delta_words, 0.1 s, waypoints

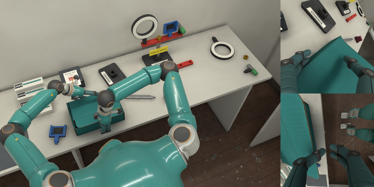R -173 1160 646, -16 99 0, 38 6 -92, 9, tips 0 -13 145, 12 13 146, -12 14 147. L -250 1211 864, 60 73 33, 80 -51 -32, 87, tips 0 52 145, 12 -50 147, -12 -55 146. Base. Camera 1307, 0 81 59, 100 0 0

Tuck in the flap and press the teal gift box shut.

R left 3 down 11 away 6 tipnear 1 open 8t500492503i500500500m500500501 L right 1 down 1 near 2 tipaway 0 close 2t500499501i500500500m500504500 B500500500
